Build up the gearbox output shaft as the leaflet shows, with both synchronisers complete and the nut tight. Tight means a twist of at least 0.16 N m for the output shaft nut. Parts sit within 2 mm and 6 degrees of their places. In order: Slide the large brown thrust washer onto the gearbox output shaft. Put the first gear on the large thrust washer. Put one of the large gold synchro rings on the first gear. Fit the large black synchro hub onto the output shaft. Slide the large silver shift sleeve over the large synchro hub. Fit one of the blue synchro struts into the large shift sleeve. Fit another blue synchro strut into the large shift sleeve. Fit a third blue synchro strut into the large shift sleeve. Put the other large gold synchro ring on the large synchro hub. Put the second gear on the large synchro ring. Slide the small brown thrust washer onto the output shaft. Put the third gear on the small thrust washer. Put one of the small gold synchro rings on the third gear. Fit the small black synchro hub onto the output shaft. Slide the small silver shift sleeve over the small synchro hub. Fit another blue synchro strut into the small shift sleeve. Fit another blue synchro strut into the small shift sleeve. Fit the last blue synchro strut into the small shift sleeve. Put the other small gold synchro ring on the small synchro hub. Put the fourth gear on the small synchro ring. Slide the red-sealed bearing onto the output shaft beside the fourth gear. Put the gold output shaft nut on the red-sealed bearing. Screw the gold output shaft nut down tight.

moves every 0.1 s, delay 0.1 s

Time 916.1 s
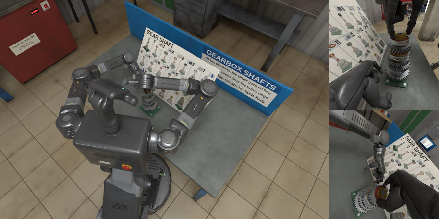C560 R475729418499600499500501600022t515521624i515573625m506542571r490541562l478540556e553696389 L464760439491586450402500518039t516490615i515416616m506456574r490460566l478461560e386711421

Rr500500502
Rr500500502
Rl501500501
hold
R500494499
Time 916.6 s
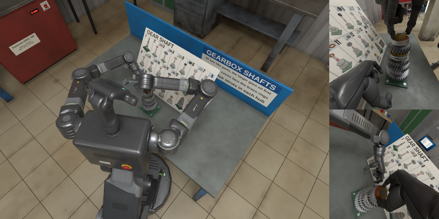C560 R475729418499600499500501600021t515521624i515572625m506543574r490540566l478540558e553696389 L464760439491586450402500518039t516490615i515416616m506456574r490460566l478461560e386711421

R500487499l500499501
R505481500
R512480501
R525482502
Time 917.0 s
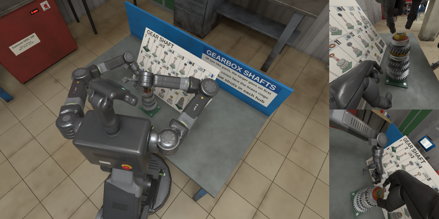C560 R477723418499600499499501600021t515521624i515572625m506543574r490540566l478539559e554693388 L464760439491586450402500518039t516490615i515416616m506456574r490460566l478461560e386711421

R537488504l501500500
R548492505
R555494506
R558493506
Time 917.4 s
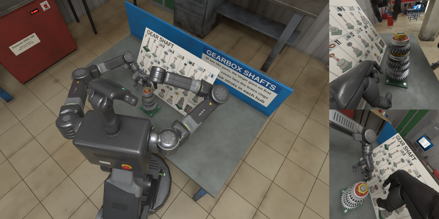C560 R495719421499600499499501600021t515521624i515572625m506543574r490540566l479539559e568694375 L464760439491586450402500518039t516490615i515416616m506456574r490460566l478461560e386711421

R559492507e533502452
R558492507e527500454
R555492507
R548494505
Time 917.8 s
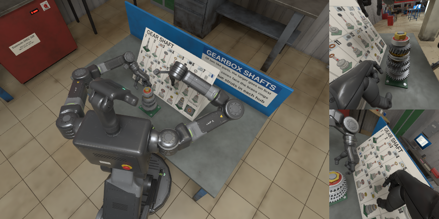C560 R518717424499600499499501600021t515521624i515572625m506543574r490540566l479539559e580695357 L464760439491586450402500518039t516490615i515416616m506456574r490460566l478461560e386711421

R540494505
R530496503
R520497502
R511497501
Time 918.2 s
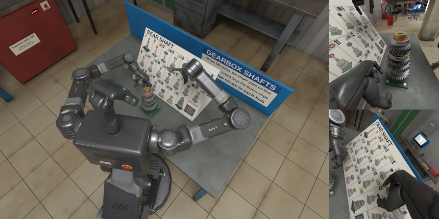C560 R532716426499600499499501600021t515521624i515572625m506543574r490540566l479539559e583696349 L464760439491586450402500518039t516490615i515416616m506456574r490460566l478461560e387711421

hold
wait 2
R499499499
hold
L495496500
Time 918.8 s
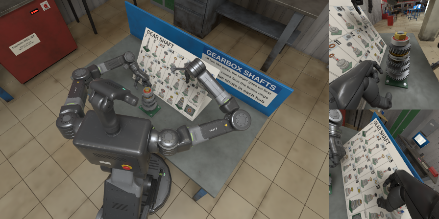C560 R533715426499600499500501600021t515521624i515572625m506543574r490540566l479539559e584696348 L464760439491586450402500518039t516490615i515416616m506456574r490460566l478461560e387711421

L488491501
L478485503
L469480505
L462474507
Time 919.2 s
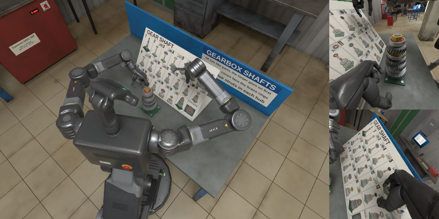C560 R533715426499600499500501600021t515521624i515572625m506543574r490540566l479539559e584696348 L457755440491586450402500518039t516490615i515416616m506456574r490460566l478461560e380709420

L456470508e471484496
L456470508e472483495
L460473506e475484494
L470479505e483489495
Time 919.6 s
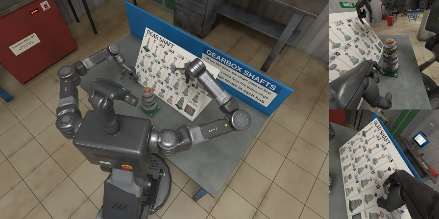C560 R533715426499600499499501600021t515521624i515572625m506543574r490540566l479539559e584696348 L440744443491586450402500518039t516490615i515416616m506456574r490460566l478461560e369703418

L479485503e490494497
L488492501
R499499499 L494496500
hold
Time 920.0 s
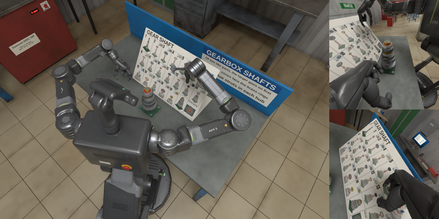C560 R533715426499600499500501600021t515521624i515572625m506543574r490540566l479539559e584696348 L434740444491586450402500518039t516490615i515416616m506456574r490460566l478461560e365701417

hold
hold
L500499499
hold
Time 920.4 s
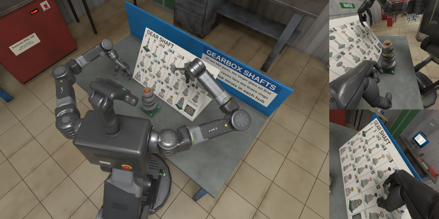C560 R533715426499600499499501600021t515521624i515572625m506543574r490540566l479539559e584696348 L434740444491586450402500518039t516490615i515416616m506456574r490460566l478461560e366701417

hold
hold
hold
hold
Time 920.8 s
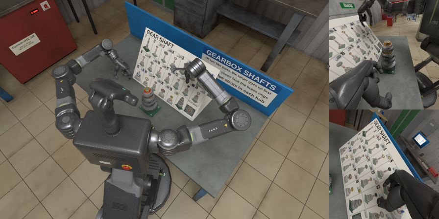C560 R533715426499600499499501600021t515521624i515572625m506543574r490540566l479539559e584696348 L434740444491586450402500518039t516490615i515416616m506456574r490460566l478461560e366701417

done
